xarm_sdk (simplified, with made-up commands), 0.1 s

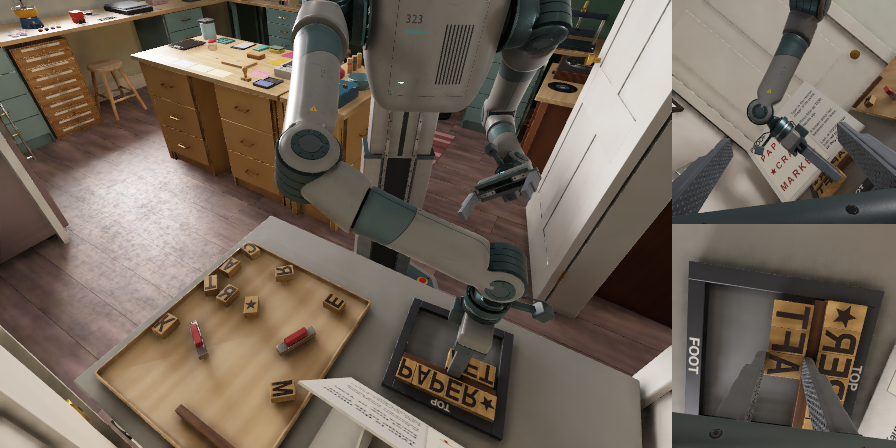R 620 30 875, 0 0 -100, 90 -43 0, 44. L 360 129 1059, 83 -54 15, -32 -67 -67, 128. Base. Camera 968 -223 1530, -75 1 -66, 0 100 2
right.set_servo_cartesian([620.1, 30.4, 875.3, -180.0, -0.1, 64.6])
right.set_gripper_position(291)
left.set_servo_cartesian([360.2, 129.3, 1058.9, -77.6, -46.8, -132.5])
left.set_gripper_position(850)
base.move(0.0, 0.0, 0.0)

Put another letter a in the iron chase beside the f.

right.set_servo_cartesian([624.6, 37.9, 874.5, -180.1, -0.2, 64.6])
right.set_gripper_position(225)
left.set_servo_cartesian([360.2, 129.4, 1058.9, -77.6, -46.8, -132.4])
